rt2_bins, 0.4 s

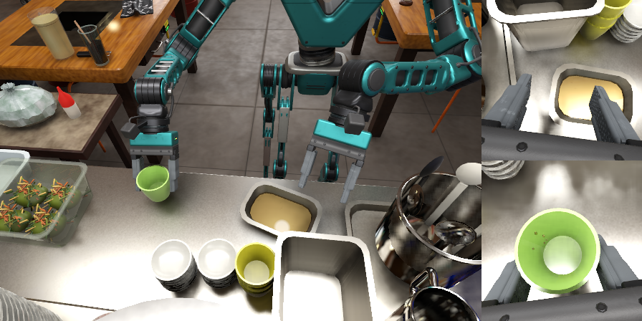R 575 -386 55, 63 4 -77, 7 -100 1, 69. L 600 -25 125, 60 -22 -77, -34 -94 0, 70. Camera 934 -116 591, -64 -12 -76, -13 99 -5

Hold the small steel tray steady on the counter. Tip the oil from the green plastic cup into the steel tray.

0 126 123 109 130 130 123 78 128 128 128 128 128 128 66
